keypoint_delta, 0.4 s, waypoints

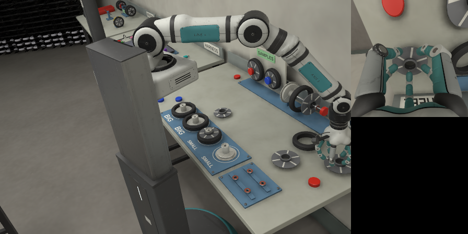R 480 896 982, 0 100 0, 57 0 82, 60, tips 0 -38 147, 36 -12 147, 22 31 147, -23 30 147, -36 -12 147. Base. Camera 957, -9 53 85, 99 17 0

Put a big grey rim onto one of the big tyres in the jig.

R527502511498500496503501503i500500500m500500500r500500500l500500500 B500500500
